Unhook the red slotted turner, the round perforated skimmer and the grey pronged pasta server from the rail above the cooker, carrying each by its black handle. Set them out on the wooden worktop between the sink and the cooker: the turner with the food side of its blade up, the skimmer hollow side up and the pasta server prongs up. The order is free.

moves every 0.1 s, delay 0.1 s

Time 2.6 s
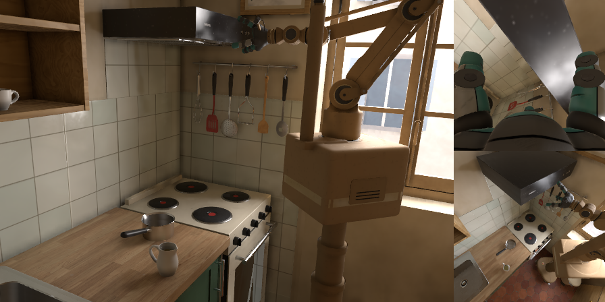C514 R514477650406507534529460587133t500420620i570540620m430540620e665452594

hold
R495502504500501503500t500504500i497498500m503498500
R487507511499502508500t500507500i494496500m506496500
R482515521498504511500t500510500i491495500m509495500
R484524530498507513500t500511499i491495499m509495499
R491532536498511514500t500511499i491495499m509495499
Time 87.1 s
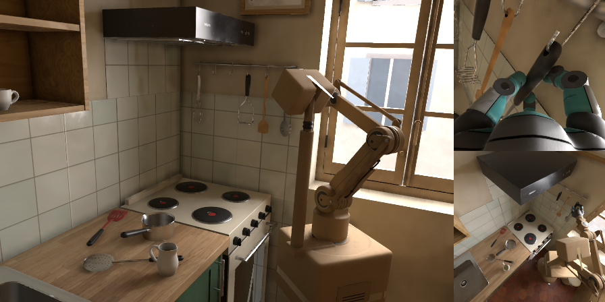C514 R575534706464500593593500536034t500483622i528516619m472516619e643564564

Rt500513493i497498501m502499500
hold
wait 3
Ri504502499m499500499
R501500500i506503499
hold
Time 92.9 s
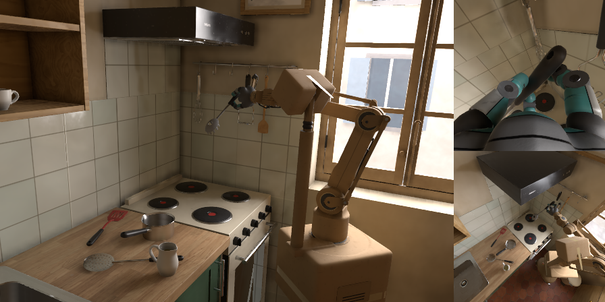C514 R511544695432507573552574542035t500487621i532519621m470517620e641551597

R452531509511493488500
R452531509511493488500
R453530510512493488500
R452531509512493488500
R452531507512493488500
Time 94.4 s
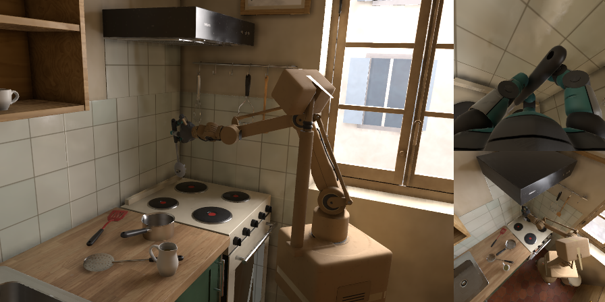C514 R437591691415514550549491586035t500487621i532519621m470517620e582556626

R463523462513492490500
R466522460512492490500
R468521458512492490500
R470520456512491491500
R472521454512491491500
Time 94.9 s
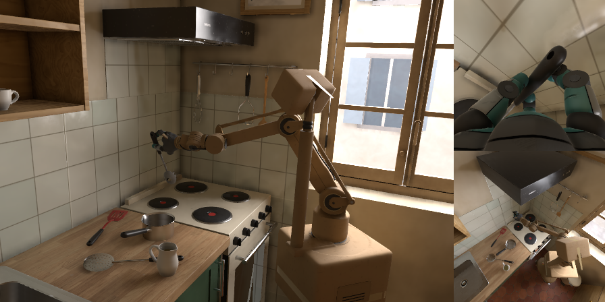C514 R418603672412520542533464587035t500487621i532519621m470517620e568564624

R474521453511491491500
R476520452511491491500
R477520451511491492500
R479520451511491493500
R481521450511491493500
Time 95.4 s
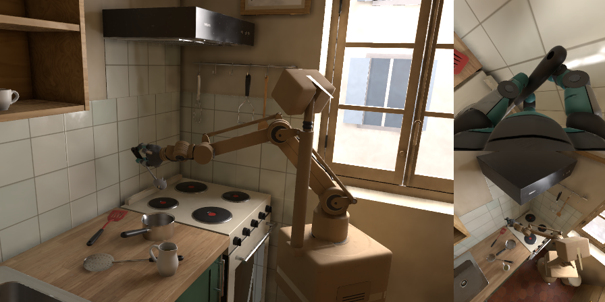C514 R404614648409527533513443581035t500487621i532519621m470517620e558571619

R483521449511491493500
R485521448511491493500
R487521449511491493500
R488522449511490493500
R490523449511490493500
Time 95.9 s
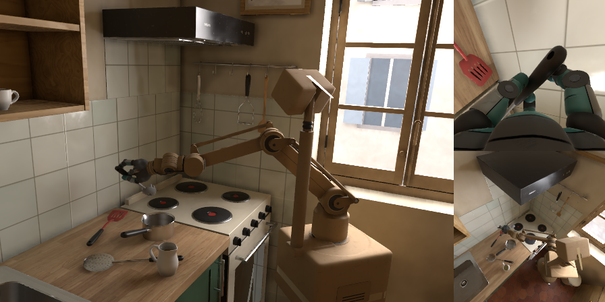C514 R395624624409532525494429570035t500487621i532519621m470517620e549579611

R491524448511491494500
R493526449510491495500
R495528451510491495500
R497530455509491495500
R498532460508492496500
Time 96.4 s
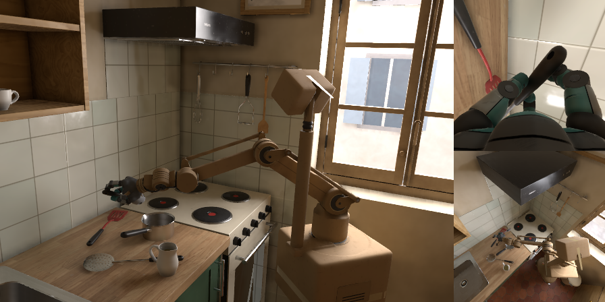C514 R389639596409539516474418551035t500487621i532519621m470517620e543589602

R499533472506495497500
R500531484503497498500
R501526493
R501521498
R501515500
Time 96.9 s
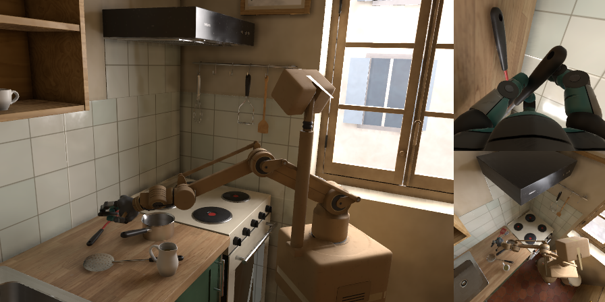C514 R389654585410541513468416544035t500487621i532519621m470517620e538598597

R501511500
R501506500500500499500i494497498m502499499
Ri492495497m502499498
Ri494497497
Ri494497497
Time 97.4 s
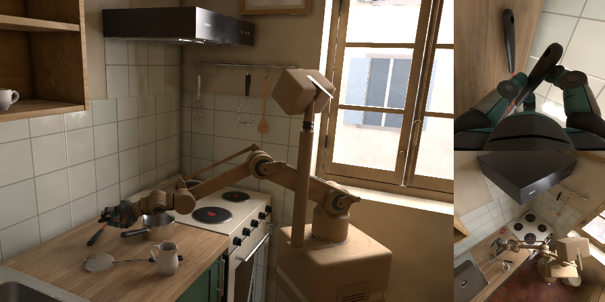C514 R389659585410542513467416543033t500486621i529517620m470517620e537600596

Rt500501499i505503500m493504500
Rt500491502i508504500m492505500
Rt500491502
Rt500491502i509505501m491505501
R500499500t500491501i510506501m490506501
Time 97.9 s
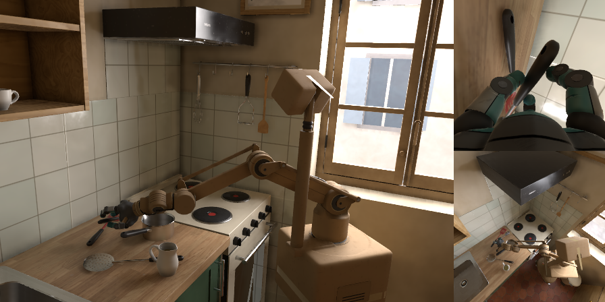C514 R389659585410542513467416543047t500479623i534520619m464521619e537600596

Rt500491500i509505501
Rt500491499m495503500
Rt500491499
Rt500491498
Rt500491497
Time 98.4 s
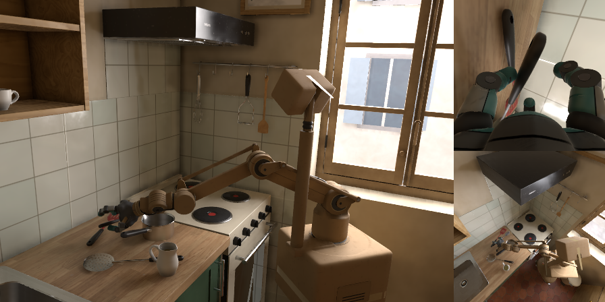C514 R389659585410542513467416544069t500466623i544525620m455526620e537601596

Rt500491497
Rt500491496
Rt500490496
Rt500486497
Rt500486500
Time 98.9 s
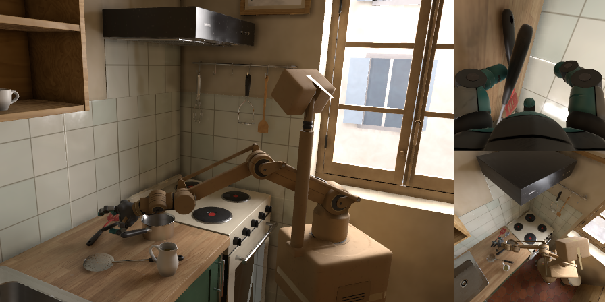C514 R389659585410542513467416544079t500453618i544525620m455526620e537601596

Rt500491504
Rt500507505
Rt500491502
Rt500488501
Rt500478497
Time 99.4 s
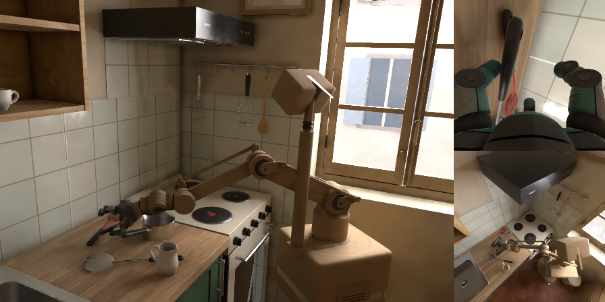C514 R389659585410542513467416544086t500442622i544525620m455526620e537601596

Rt500477494
Rt500480493
Rt500490497
Ri501501499
Rt500499501
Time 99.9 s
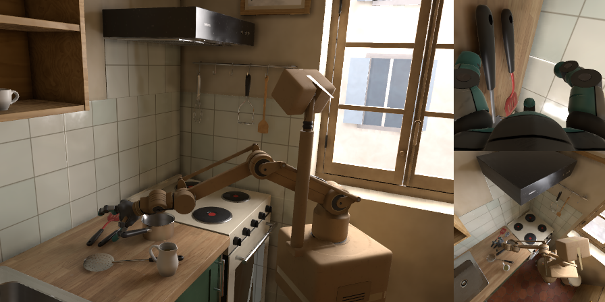C514 R389659585410542513467416544102t500418618i544525620m455526620e537600596

Rt500500501
R500501500t500501501
Rt500498499
Rt500497498
Rt500495497
R500497500t500510499i514508500m485508499
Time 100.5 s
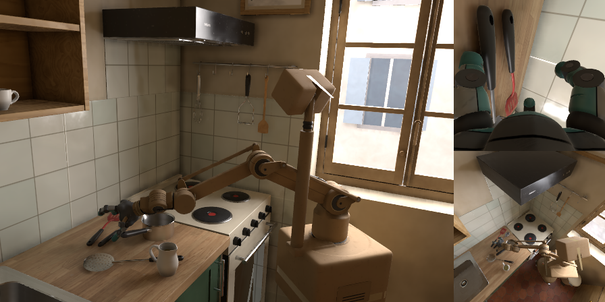C514 R389659585410542512467416544102t500419619i545526620m455526620e537600596

R501488501t500512499i517510500m482510500
R503476502t500507500i519511500m481511499
R506466505t500496500i515509499m485509499
R509462508500501501500t500494502i509505500
R512461513t500496501i506503499m494504499
